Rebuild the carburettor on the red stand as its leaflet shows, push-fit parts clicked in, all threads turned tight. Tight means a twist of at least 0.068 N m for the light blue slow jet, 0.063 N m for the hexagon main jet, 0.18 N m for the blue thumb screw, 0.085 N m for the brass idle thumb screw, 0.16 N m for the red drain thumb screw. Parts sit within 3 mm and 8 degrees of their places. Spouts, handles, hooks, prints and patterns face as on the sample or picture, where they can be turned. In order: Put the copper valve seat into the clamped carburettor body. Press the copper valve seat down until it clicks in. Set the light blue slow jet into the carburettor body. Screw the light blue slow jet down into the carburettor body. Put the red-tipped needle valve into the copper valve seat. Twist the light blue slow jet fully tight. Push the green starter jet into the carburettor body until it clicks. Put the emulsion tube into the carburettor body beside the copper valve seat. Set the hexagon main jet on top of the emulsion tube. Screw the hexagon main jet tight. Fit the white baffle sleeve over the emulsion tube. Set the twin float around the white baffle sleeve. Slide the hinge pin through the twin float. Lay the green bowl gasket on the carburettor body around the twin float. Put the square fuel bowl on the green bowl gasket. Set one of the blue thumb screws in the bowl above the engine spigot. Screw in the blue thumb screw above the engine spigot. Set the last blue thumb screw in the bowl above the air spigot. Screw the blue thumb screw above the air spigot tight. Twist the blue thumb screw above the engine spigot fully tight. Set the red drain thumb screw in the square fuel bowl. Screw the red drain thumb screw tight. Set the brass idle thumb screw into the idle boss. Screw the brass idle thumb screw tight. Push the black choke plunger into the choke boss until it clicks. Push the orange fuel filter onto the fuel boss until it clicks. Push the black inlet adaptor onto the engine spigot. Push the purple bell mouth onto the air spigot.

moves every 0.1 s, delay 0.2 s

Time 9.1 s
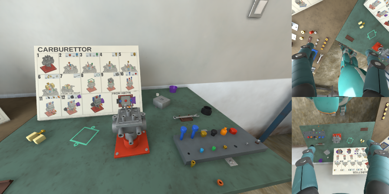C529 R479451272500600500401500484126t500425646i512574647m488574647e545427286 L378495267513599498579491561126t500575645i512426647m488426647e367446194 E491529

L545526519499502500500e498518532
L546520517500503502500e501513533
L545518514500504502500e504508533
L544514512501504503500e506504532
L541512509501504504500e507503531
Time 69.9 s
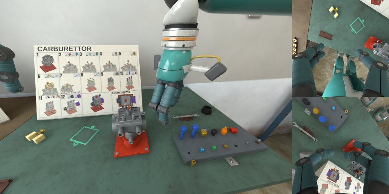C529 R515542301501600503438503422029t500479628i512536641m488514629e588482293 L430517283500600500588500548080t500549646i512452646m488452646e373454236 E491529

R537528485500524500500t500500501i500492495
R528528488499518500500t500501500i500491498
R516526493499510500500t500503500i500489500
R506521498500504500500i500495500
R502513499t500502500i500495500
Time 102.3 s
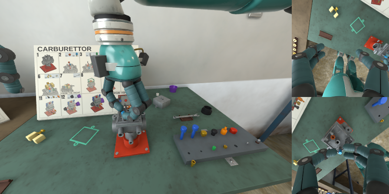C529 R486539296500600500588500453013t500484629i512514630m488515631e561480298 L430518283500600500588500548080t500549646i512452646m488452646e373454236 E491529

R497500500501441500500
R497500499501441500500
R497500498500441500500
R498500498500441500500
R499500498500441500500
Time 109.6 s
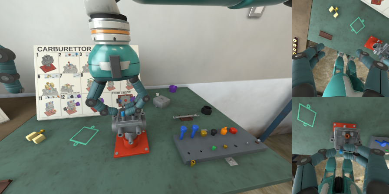C529 R484538296499600500596501528016t500482630i512515630m488515630e560478298 L430518283500600500588500548080t500549646i512452646m488452646e373454236 E491529

R502495503t500501500
R501491502501500499500i500499500m500498500
R500490500
R500494500500499500500
R500498500
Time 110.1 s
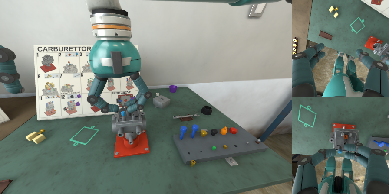C529 R485536297500600500596500529016t500483629i512516630m488517630e560477298 L430518283500600500588500548080t500549646i512452646m488452646e373454236 E491529

hold
hold
R520494500500508500500
R541490499500516500500t500504498i500497499m500497499
R552499499500517500500t500503500i500498500m500498500
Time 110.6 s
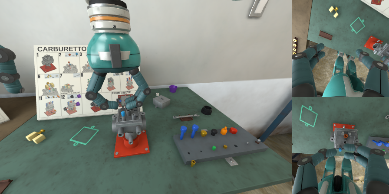C529 R485534297500600500596500528015t500483629i512515630m488515630e560476298 L430518283500600500588500548080t500549646i512452646m488452646e373454236 E491529

R553512499500515500500t500504498i500496498m500496498
R553517499499515500500t500500501i500499501m500499501
R553517499499515499500t500503499i500497499m500497499
R553517499500515499500t500498501i500501501m500501501
R553518500500515500500t500499501
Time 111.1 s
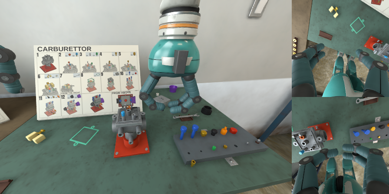C529 R513537297499600500600501498009t500486628i512512630m488512630e586476294 L430518283500600500588500548080t500549646i512452646m488452646e373454236 E491529

R553518500500514500500
R553517499500514499500
R552517499500514499500
R552517500500515500500
R552517499500515500500
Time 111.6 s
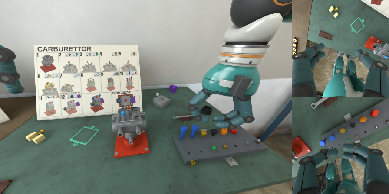C529 R542547297500600500596500471010t500486629i512513630m488513630e612477280 L430518283500600500588500548080t500549646i512452646m488452646e373454236 E491529

R552517499500514500500e527485467
R547516499500512500500
R537513500500510500500
R524515500500507499500
R511516500
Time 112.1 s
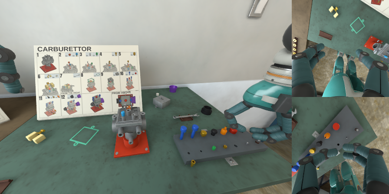C529 R569556297500600500585500447010t500486629i512513630m488513630e629471262 L430518283500600500588500548080t500549646i512452646m488452646e373454236 E491529

R502510500500501500500
R500503500
hold
R500500500
hold
hold
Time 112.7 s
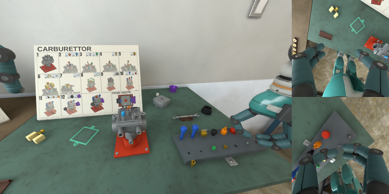C529 R574561297500600500582500443010t500486629i512513630m488513630e631471259 L430518283500600500588500548080t500549646i512452646m488452646e373454236 E491529

R499503500499500499500
R498506499497500498500
R497508499497500498500
R498507499497500498500
R499507499
R499506499499500499500
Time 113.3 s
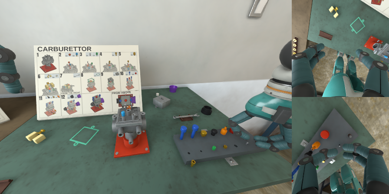C529 R573564296503600497582496443010t500486629i512513630m488513630e629474262 L430518283500600500588500548080t500549646i512452646m488452646e373454236 E491529

R499506499
R500505500
hold
hold
hold
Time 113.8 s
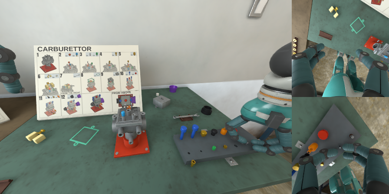C529 R572567296504600495582494444010t500486629i512513630m488513630e628476263 L430518283500600500588500548080t500549646i512452646m488452646e373454236 E491529

R500500500
R500501500
R500502500
R500503500
hold
R500502500
R500500500
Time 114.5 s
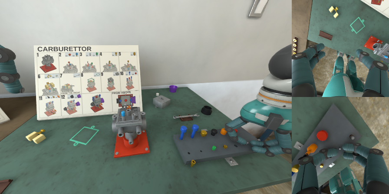C529 R572568296504600495582494443010t500486629i512513630m488513630e628477263 L430518283500600500588500548080t500549646i512452646m488452646e373454236 E491529

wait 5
Rt500505500i500495500m500495500
hold
Rt500505500m500495500
Rt500504500i500495500m500495500
Rt500503500i500495500m500495500
Rt500504500
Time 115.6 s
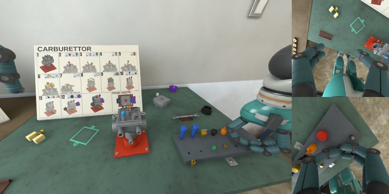C529 R573568296504600495582494443001t500491629i512509630m488508630e628477263 L430518283500600500588500548080t500549646i512452646m488452646e373454236 E491529

Rt500499499i500500499m500501499
hold
Rm500502500
Rt500502500i500498500m500499501
Rt500502500m500498500
